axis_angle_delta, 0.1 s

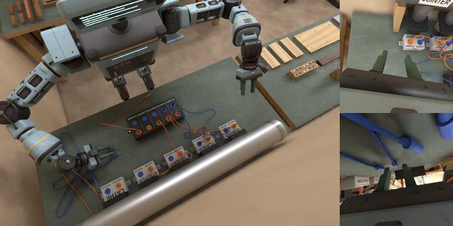R 442 -298 24, -7 79 -61, -100 -9 -1, 30. L 525 463 200, 61 -11 -79, -18 -98 0, 44. Base. Camera 725 -94 935, -34 19 -92, 45 89 2

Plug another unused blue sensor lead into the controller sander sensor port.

right position: 0.0 0.0 -0.8; rotation: -0.16 0.42 0.89 0.1; gripper: 2.7
left position: 0.0 0.0 0.0
base: 0.0 0.0 0.0
